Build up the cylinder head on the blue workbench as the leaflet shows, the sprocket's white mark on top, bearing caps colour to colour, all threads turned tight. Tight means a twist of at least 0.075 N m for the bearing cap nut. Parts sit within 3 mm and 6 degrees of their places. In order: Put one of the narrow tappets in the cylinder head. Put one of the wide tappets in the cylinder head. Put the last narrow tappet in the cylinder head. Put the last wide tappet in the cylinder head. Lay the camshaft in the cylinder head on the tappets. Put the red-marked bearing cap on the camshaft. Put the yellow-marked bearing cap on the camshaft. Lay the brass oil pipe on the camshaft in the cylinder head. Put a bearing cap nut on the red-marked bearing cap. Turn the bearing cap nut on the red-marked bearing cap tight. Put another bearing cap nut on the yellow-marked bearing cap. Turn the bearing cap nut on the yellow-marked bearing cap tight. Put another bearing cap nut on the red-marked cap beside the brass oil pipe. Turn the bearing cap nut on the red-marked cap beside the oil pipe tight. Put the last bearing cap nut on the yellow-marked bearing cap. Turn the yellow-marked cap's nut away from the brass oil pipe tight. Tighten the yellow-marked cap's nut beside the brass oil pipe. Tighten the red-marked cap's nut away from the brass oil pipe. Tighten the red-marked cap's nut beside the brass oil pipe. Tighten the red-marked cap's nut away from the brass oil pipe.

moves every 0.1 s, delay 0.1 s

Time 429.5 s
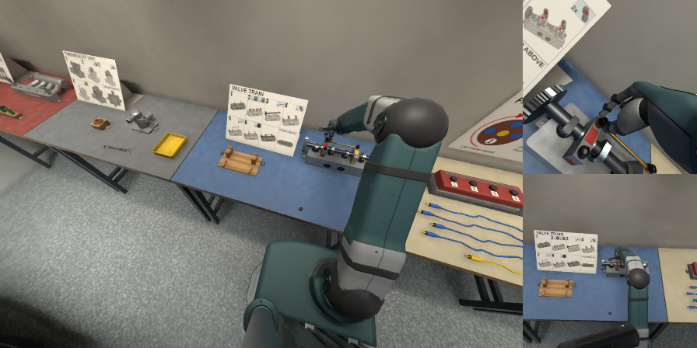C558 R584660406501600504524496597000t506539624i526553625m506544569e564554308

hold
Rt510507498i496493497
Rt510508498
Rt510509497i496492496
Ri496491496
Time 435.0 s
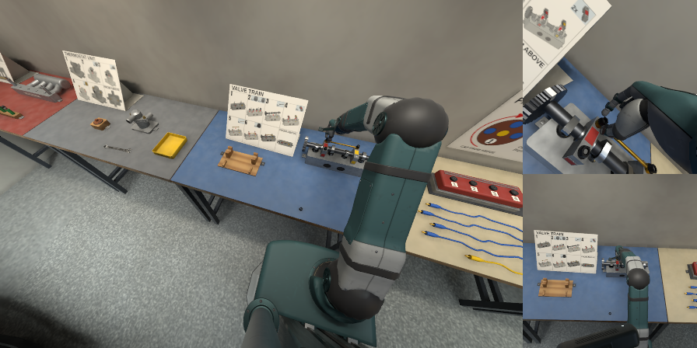C558 R584660406501600504524496597005t507532625i525559625m506544569e564554308

Rt507510498i496490497
Rt509511498i494489496
Rt510506499i496493498
R500500500
Rt510507498i497493497
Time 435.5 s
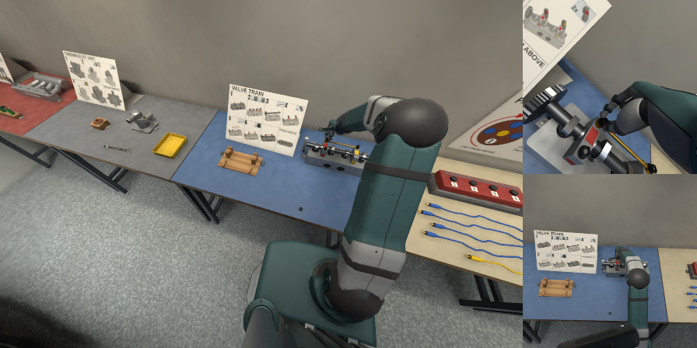C558 R584660406501600504524496597000t507538624i524553625m506544569e564554308

Ri496492496
Rt510509497
Ri497491496
Ri497490496
Rt509512496
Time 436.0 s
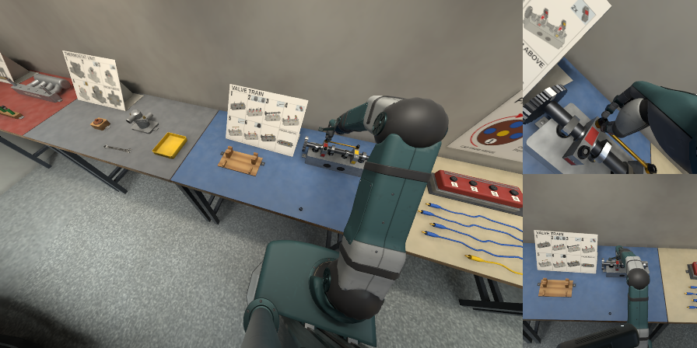C558 R584660406501600504524496597000t511535625i520556625m506544569e564554308

hold
Rt504499500i499502500
Rt503496500i499505500
Ri499505500
Rt497497500i503503500
